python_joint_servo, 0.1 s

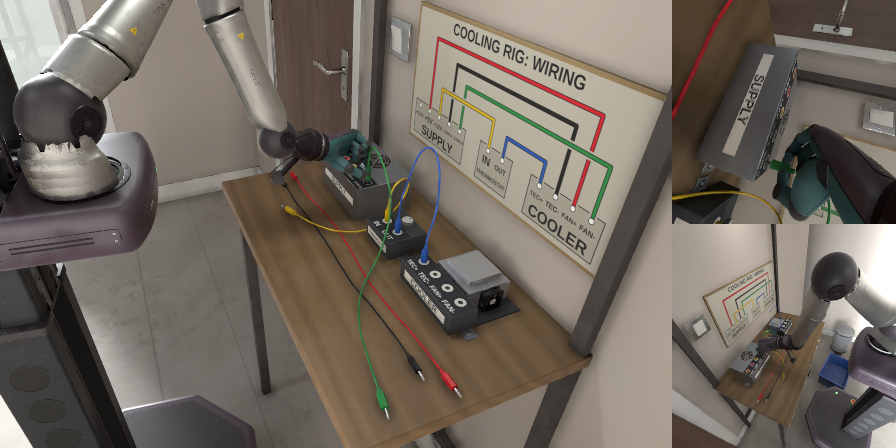R joints -45 59 -23 114 10 -52 -51, 588 171 112, 77 -39 -50, 45 89 0, 1, tips 18 35 106, 18 56 108, 6 45 62, -10 43 55, -22 42 50. Torso joints 816. Base. Camera 269 -743 660, 20 79 -58, 97 -25 0
arm.servo_j([-0.784, 1.021, -0.404, 1.989, 0.166, -0.916, -0.892])
arm.gripper.move(0.001)
arm.move_thumb(0.018, 0.035, 0.106)
arm.move_index(0.018, 0.056, 0.108)
arm.move_middle(0.006, 0.045, 0.062)
arm.move_ring(-0.010, 0.043, 0.055)
arm.move_little(-0.022, 0.042, 0.050)
torso.move(0.816)
base.move(0.000, 0.000, 0.000)

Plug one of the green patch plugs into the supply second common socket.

arm.servo_j([-0.780, 1.055, -0.397, 1.981, 0.174, -0.938, -0.888])
arm.gripper.move(0.000)
arm.move_thumb(0.021, 0.052, 0.097)
arm.move_index(0.022, 0.040, 0.098)
arm.move_ring(-0.011, 0.043, 0.055)
arm.move_little(-0.022, 0.042, 0.051)
